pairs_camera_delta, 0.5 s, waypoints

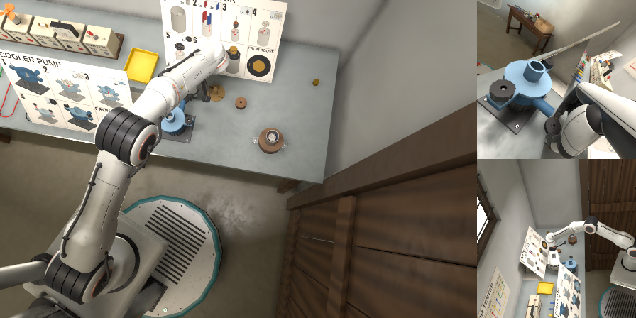R -213 -237 1167, -1 22 98, -100 -7 1, 21, tips 22 35 176, 21 95 178, 9 61 95, -14 57 85, -30 57 77. Camera 1114, 1 -21 -98

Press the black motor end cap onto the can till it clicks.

position x=+27 y=-32 z=-42 rotation rx=+0.1 ry=+0.4 rz=+1.3 grip=-15 thumb thumb_x=+1 thumb_y=+14 thumb_z=-3 index index_x=+2 index_y=-14 index_z=-3 middle middle_x=+0 middle_y=+2 middle_z=-6 ring ring_x=+0 ring_y=+1 ring_z=-5 little little_x=+0 little_y=+1 little_z=-4
